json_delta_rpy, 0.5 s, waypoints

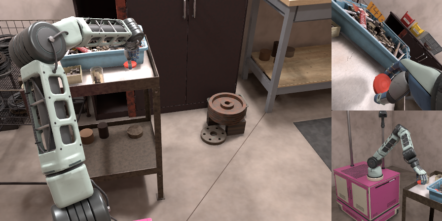R 977 -266 72, 2 0 -100, 100 -4 2, 49, tips 13 6 105, 17 68 106, 3 68 105, -10 61 102, -23 63 91. Camera -256 -209 750, 78 -13 -61, -18 -98 -2

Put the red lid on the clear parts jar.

{"arm": {"position": {"x": -25.5, "y": 85.8, "z": 62.7}, "rotation": {"roll": 0.1, "pitch": 0.1, "yaw": -6.3}, "grip": 0.42, "thumb": {"thumb_x": -0.2, "thumb_y": 11.2, "thumb_z": -1.2}, "index": {"index_x": 0.0, "index_y": -7.1, "index_z": -1.0}, "middle": {"middle_x": 0.1, "middle_y": -4.7, "middle_z": -0.8}, "ring": {"ring_x": 0.0, "ring_y": -0.3, "ring_z": 0.0}, "little": {"little_x": 0.1, "little_y": -0.1, "little_z": 0.0}}}
